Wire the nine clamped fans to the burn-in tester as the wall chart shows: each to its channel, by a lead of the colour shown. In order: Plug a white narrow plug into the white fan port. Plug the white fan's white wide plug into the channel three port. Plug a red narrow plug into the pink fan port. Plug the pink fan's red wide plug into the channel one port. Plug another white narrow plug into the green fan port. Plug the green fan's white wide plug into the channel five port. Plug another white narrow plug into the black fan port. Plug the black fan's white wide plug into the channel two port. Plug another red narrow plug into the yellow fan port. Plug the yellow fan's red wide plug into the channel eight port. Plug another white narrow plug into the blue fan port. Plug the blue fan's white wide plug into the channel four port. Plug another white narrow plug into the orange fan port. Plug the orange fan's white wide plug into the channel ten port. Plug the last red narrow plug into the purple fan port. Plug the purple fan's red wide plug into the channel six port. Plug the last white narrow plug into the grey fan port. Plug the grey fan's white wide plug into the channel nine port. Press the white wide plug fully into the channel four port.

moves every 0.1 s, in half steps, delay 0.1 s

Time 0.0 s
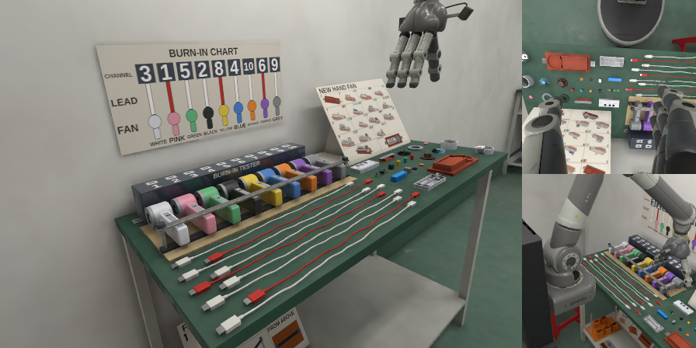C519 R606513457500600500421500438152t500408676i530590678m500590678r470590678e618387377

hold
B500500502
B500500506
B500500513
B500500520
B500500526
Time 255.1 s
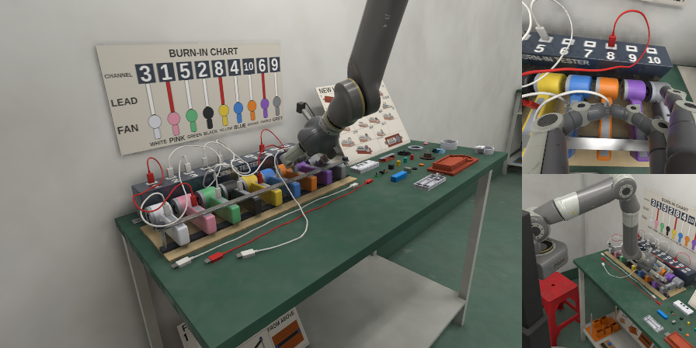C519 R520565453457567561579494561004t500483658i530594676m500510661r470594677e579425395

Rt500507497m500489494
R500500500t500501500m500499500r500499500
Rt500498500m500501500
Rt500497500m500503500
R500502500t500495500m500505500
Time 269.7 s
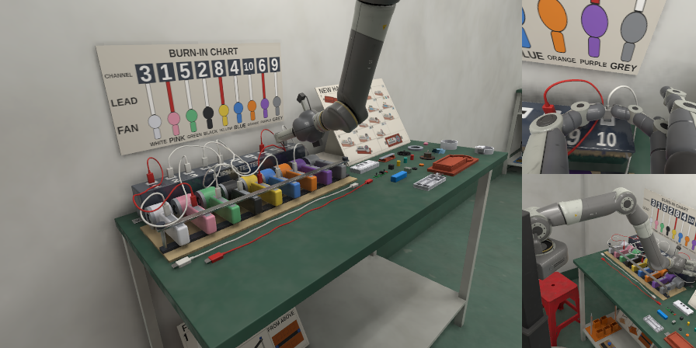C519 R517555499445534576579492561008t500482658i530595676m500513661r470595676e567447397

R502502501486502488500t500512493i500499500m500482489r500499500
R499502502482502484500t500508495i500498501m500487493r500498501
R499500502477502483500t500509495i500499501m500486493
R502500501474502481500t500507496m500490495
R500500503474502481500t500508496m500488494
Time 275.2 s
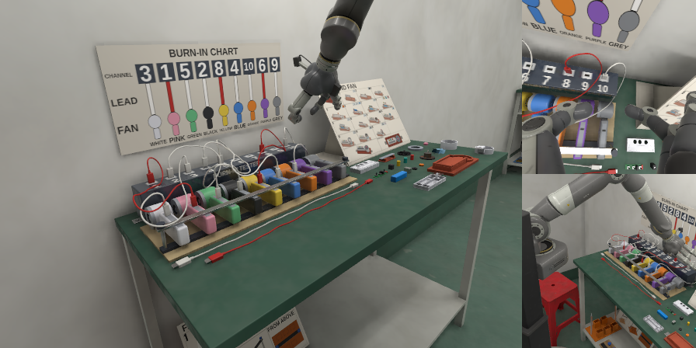C519 R533537480475582552573481566051t500462660i530624657m500536663r470624657e581407385

R528496464509480468500
R531498463507482467500
R531500463506482468500
R535504462505482470500
R536506460500482472500
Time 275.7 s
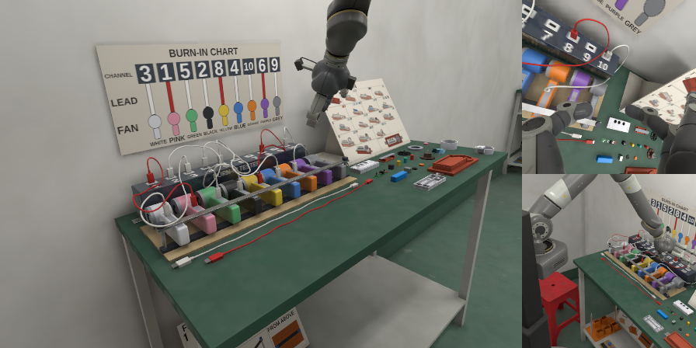C519 R542536470488583554551458575051t500462660i530624657m500536663r470624657e564401372

R539512457496480471500
R543518458493480471500
R546524455490482471500e528488508
R546526452488482474500t500502498m500498497e546488520
R547530451485482474500t500511497m500489497
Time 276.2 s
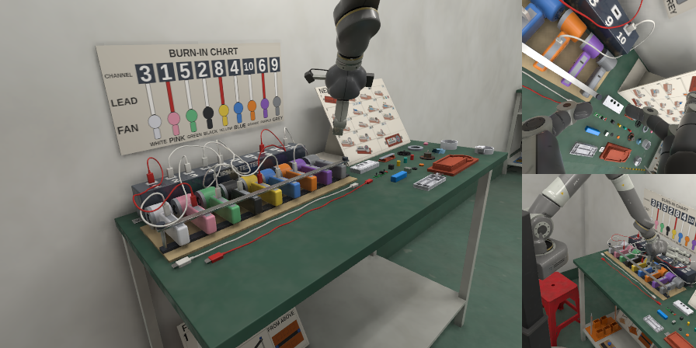C519 R554540458501586550523451584051t500462660i530624657m500536663r470624657e561399367

R550532450484482473500t500512498m500488498
R551536449481482473500m500488500
R550536448481482473500t500508500m500495500
R550534450482482475500m500495500
R549534452482482475500t500502500m500496500
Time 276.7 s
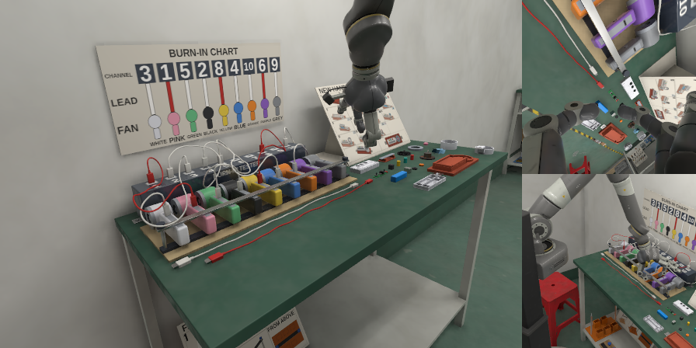C519 R568548444516591538495462592026t500474658i530624657m500523660r470624657e571398373

R547538453481482476500t500502500
R543542458481484479500t500503500
R538548464477486483500t500501499m500497499e519532537
R533552470476490488500m500499500e531538544
R529554478478492492500t500501499m500497499e531542544
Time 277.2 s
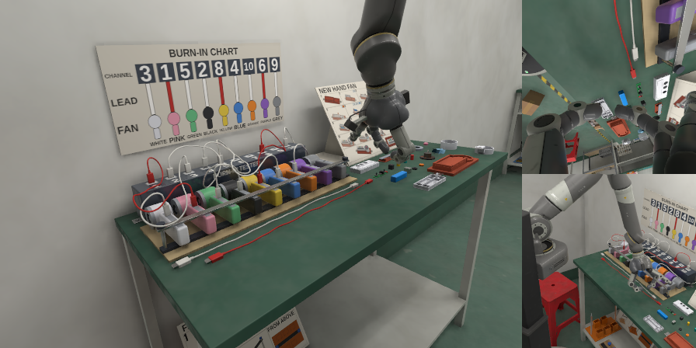C519 R580560432529592525473483595018t500478658i530624657m500519660r470624657e572404379

R522556480478492495500t500502500m500501500e532546546
R516544484481494497500m500501500e527538536
R511528491488498498500t500501500e518526523
R505514497e509512511
R501504498499500502500e505504504
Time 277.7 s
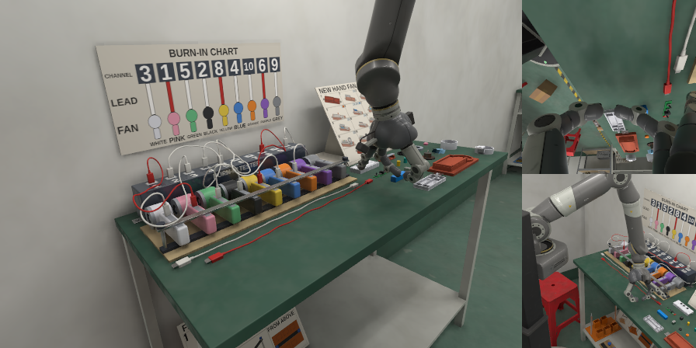C519 R586572427533594511466501594016t500479658i530624657m500518660r470624657e579415389

R500500500
R500498500500500500500
R500500500
R500506500
R500514500
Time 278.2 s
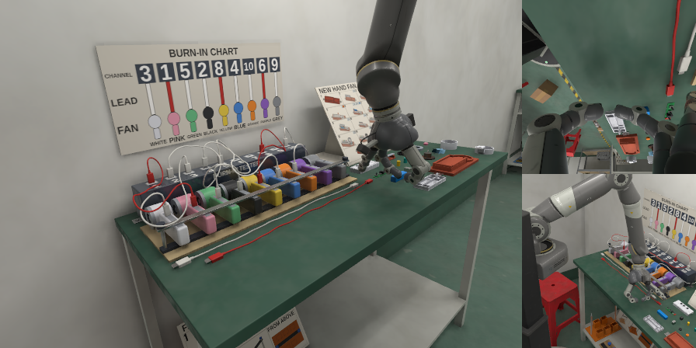C519 R586573427533594510466502594016t500479658i530624657m500519660r470624657e580415390

R500524500
R501532498
R501530498
R503522500
R504516495
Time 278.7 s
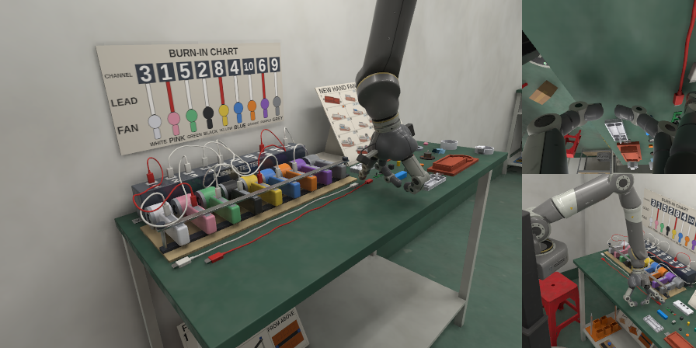C519 R586580427533594510467502594016t500479658i530624657m500519660r470624657e577421392

R508512488
R519508474i500499501
R531504461
R536500454i500497502e485492490
R537500450i500497502e481492489
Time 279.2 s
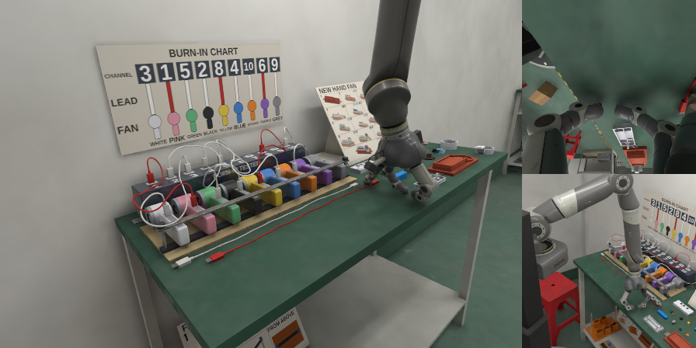C519 R591582421533594510466501594016t500479658i530626655m500519660r470624657e574422391

R539502451i500498502e469496484
R537500453i500497503
R529496459i500497503
R519492471i500498502
R504480495
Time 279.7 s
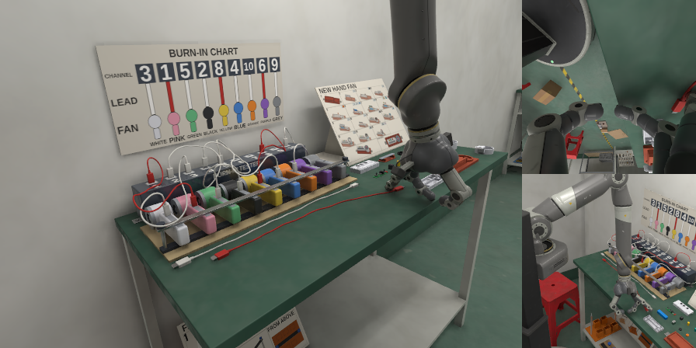C519 R600582409532594510466501594016t500479658i530624658m500519660r470624657e563421386

R489464517i500501499
R477468536503496500500i500501499
R469484549506490502500
R460496560507486504500i500501499
R460500566509484505500
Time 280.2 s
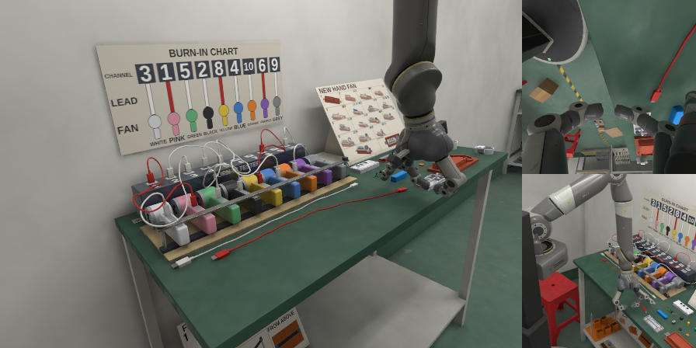C519 R596576415531594514463499593016t500479658i530624658m500519660r470624657e569414385

R463502563509484505500
R464502558510484503500e477512496
R468500547509488502500e477512496
R481500531506494502500
R491500516503496503500
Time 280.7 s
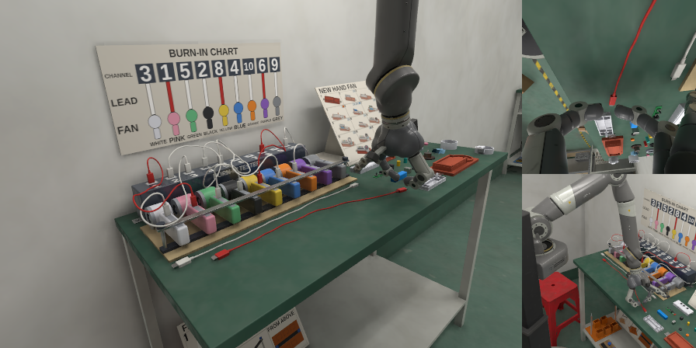C519 R586576431526593525451491586016t500479658i530624657m500519660r470624657e565417385

hold
R499498502
hold
hold
hold
R500504500
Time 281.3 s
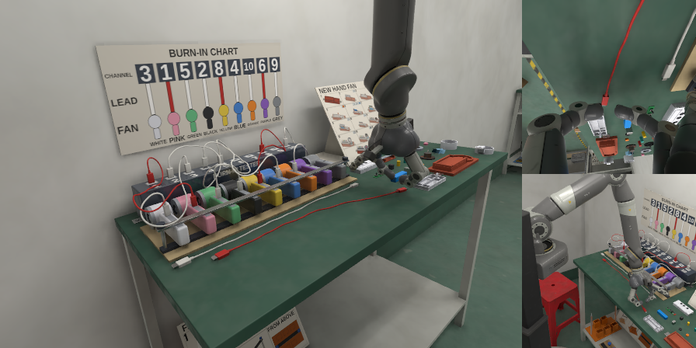C519 R585576433524593526449489585016t500479658i530624657m500519660r470624657e563418384

R500510500500502500500
R500520500500506500500
R500526500500506500500
R500526500500504500500
R500522500502504501500
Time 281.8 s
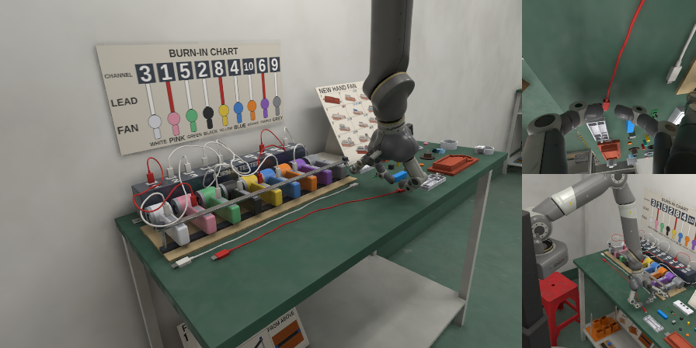C519 R585580433525593526452489587016t500479658i530624657m500519660r470624657e562421386

R500516500
R498512499
R500508500
hold
R499506502t500499502
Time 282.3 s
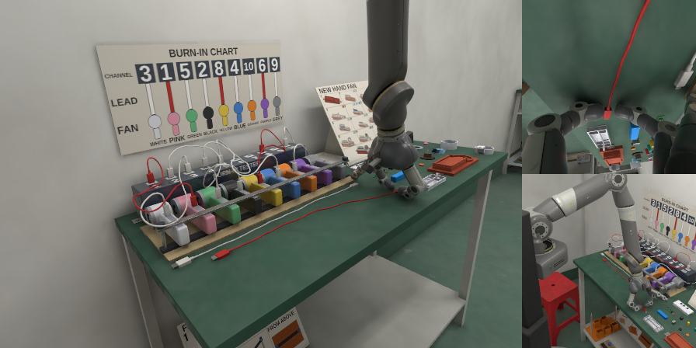C519 R585584433525593526454488588015t500480656i530624657m500519660r470624657e558426385

Rt500503502m500495500
hold
Rm500495500
Rt500502502m500495500
Rt500502502m500495500
